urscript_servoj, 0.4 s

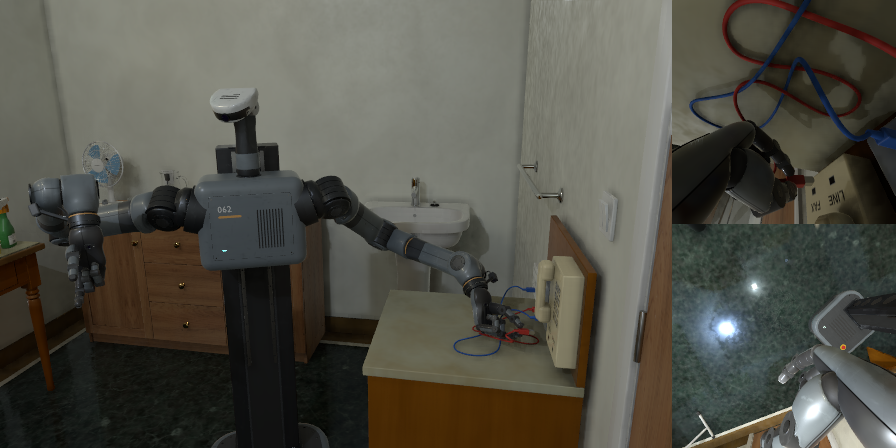R joints -33 72 56 130 -88 90 14, 396 -359 273, 89 12 -45, -45 1 -89, 41, tips 17 7 124, 27 85 125, 6 44 75, -13 40 67. L joints -41 40 36 100 -94 35 -8, 394 622 72, 89 46 -2, -17 37 91, 0, tips 17 -35 123, 24 -56 124, 6 -45 63, -14 -43 56. Torso joints 611. Base. Camera 1468 11 661, -95 15 -26, 16 99 -3
servoj([-0.5791, 1.2606, 0.9775, 2.2716, -1.5312, 1.5650, 0.2481]) # right
rq_move(147) # right
set_thumb([0.017, 0.007, 0.124]) # right
set_index([0.027, 0.085, 0.125]) # right
set_middle([0.006, 0.044, 0.075]) # right
set_ring([-0.013, 0.040, 0.067]) # right
servoj([-0.7157, 0.7018, 0.6253, 1.7430, -1.6482, 0.6164, -0.1412]) # left
rq_move(255) # left
set_thumb([0.017, -0.035, 0.123]) # left
set_index([0.024, -0.056, 0.124]) # left
set_middle([0.006, -0.045, 0.063]) # left
set_ring([-0.014, -0.043, 0.056]) # left
set_torso([0.611])
set_base([0.000, 0.000, 0.0000])

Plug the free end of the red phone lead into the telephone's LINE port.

set_thumb([0.017, 0.008, 0.124]) # right
servoj([-0.6750, 0.7533, 0.6143, 1.6675, -1.6524, 0.6383, -0.1667]) # left
set_thumb([0.022, -0.051, 0.117]) # left
set_index([0.022, -0.039, 0.116]) # left
set_ring([-0.013, -0.043, 0.056]) # left
set_base([0.000, 0.000, -0.0001])
